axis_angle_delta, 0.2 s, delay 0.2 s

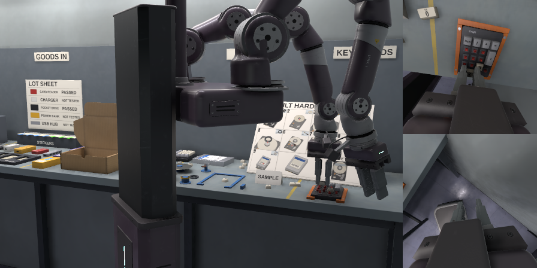R 338 -287 949, 30 -10 -95, -3 -100 10, 28. L 421 -20 904, -1 1 -100, 64 -77 -1, 17. Base. Camera -491 -983 1245, 45 88 -15, 89 -46 0

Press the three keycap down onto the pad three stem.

right position: 0.0 -0.1 0.0
left position: 0.2 -0.1 0.0; gripper: 1.2
base: 0.0 0.0 0.0
